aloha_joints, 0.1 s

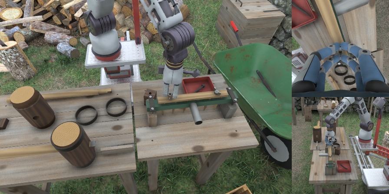R joints -32 25 104 0 51 51, 732 284 177, 0 0 -100, 95 -31 0, 0, tips 18 -7 146, 18 8 146, -18 7 146, -18 -8 146. Torso joints 411. Base. Camera 1194 147 739, -63 5 -78, 11 99 -3
[-0.563, 0.443, 1.818, -0.003, 0.885, 0.882, 0.00, 0.018, -0.007, 0.146, 0.018, 0.008, 0.146, -0.018, 0.007, 0.146, -0.018, -0.008, 0.146, 0.411, 0.000, 0.000, 0.000]

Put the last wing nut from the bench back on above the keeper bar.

[-0.562, 0.451, 1.827, -0.002, 0.865, 0.880, 0.00, 0.018, 0.009, 0.138, 0.018, -0.015, 0.134, -0.018, -0.017, 0.133, -0.018, 0.015, 0.134, 0.411, 0.000, 0.000, 0.000]
